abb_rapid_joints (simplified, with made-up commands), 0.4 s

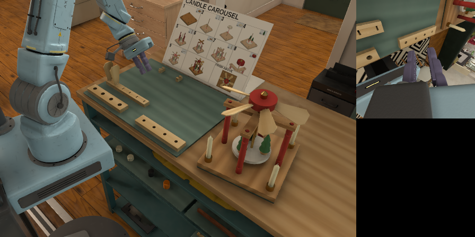R joints -25 25 7 130 -68 64 30, 404 72 163, 11 -63 -77, 39 -69 61, 19. Torso joints 587. Base. Camera -30 -710 710, 45 61 -65, 81 -59 1
MoveAbsJ [-25.1,25.1,7.0,130.4,-68.0,64.4,30.2], v10, fine, tool0;
g_MoveTo 19.0;
Set_torso [586.6];
Set_base [0.0,0.0,0.0];

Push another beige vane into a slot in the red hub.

MoveAbsJ [-22.9,24.6,14.8,127.1,-51.1,55.7,32.1], v300, fine, tool0;
